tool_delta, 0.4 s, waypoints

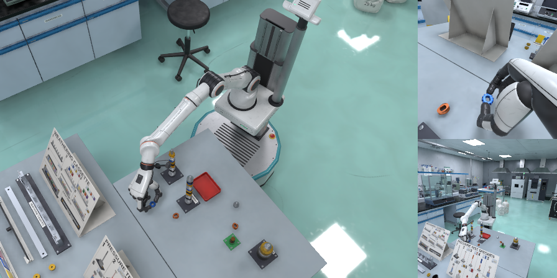R -132 1753 750, 34 90 -27, -62 0 -78, 11, tips 24 42 154, 25 87 156, 9 62 92, -14 59 82, -30 58 74. Base. Camera 1805, 6 84 54, 100 -8 0

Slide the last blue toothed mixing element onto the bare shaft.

R528464436485499530489t501507497i501492497m500502498r499502498l500501498 B500500500
